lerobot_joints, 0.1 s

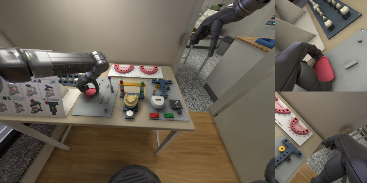R joints 136 64 -86 95 -90 93 -149, 507 -358 1107, 0 0 -100, 100 0 0, 96, tips 15 -12 123, 21 106 124, 4 106 125, -13 107 122, -28 104 102. L joints 120 14 -121 77 88 -96 133, 599 163 846, 0 0 -100, -24 -97 0, 61, tips 15 -9 124, 24 -85 126, 7 -85 125, -10 -40 61, -21 -40 55. Torso joints 168. Base. Camera 173 -19 1247, 67 -16 -73, -20 -98 4
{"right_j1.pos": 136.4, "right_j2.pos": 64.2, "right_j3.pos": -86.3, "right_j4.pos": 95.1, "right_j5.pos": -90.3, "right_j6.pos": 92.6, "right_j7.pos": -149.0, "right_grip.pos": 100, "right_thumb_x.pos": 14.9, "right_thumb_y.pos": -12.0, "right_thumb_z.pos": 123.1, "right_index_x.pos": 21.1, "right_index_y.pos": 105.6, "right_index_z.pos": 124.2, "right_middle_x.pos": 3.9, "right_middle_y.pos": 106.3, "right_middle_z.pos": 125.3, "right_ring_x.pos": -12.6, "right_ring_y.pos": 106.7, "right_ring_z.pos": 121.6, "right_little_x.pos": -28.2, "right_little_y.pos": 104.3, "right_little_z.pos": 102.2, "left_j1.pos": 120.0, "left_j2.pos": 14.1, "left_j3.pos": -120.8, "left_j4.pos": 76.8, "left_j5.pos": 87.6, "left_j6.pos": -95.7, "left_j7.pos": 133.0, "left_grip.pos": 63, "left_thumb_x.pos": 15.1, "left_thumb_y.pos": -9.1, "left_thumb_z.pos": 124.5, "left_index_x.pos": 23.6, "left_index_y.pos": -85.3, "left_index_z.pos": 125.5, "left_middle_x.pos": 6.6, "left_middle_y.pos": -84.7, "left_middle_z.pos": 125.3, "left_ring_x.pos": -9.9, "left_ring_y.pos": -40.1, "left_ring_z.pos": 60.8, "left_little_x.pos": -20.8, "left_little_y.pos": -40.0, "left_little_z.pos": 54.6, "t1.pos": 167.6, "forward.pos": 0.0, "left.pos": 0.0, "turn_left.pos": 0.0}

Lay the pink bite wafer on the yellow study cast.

{"right_j1.pos": 136.4, "right_j2.pos": 64.2, "right_j3.pos": -86.3, "right_j4.pos": 95.1, "right_j5.pos": -90.3, "right_j6.pos": 92.6, "right_j7.pos": -149.0, "right_grip.pos": 100, "right_thumb_x.pos": 14.9, "right_thumb_y.pos": -12.0, "right_thumb_z.pos": 123.1, "right_index_x.pos": 21.1, "right_index_y.pos": 105.6, "right_index_z.pos": 124.3, "right_middle_x.pos": 3.9, "right_middle_y.pos": 106.3, "right_middle_z.pos": 125.3, "right_ring_x.pos": -12.6, "right_ring_y.pos": 106.7, "right_ring_z.pos": 121.6, "right_little_x.pos": -28.2, "right_little_y.pos": 104.3, "right_little_z.pos": 102.2, "left_j1.pos": 120.4, "left_j2.pos": 14.2, "left_j3.pos": -120.6, "left_j4.pos": 76.8, "left_j5.pos": 87.8, "left_j6.pos": -96.0, "left_j7.pos": 132.7, "left_grip.pos": 48, "left_thumb_x.pos": 16.1, "left_thumb_y.pos": -23.6, "left_thumb_z.pos": 123.3, "left_index_x.pos": 22.9, "left_index_y.pos": -76.7, "left_index_z.pos": 125.4, "left_middle_x.pos": 6.5, "left_middle_y.pos": -77.1, "left_middle_z.pos": 124.3, "left_ring_x.pos": -9.9, "left_ring_y.pos": -40.1, "left_ring_z.pos": 58.4, "left_little_x.pos": -20.8, "left_little_y.pos": -40.0, "left_little_z.pos": 53.2, "t1.pos": 167.6, "forward.pos": 0.0, "left.pos": 0.0, "turn_left.pos": 0.0}
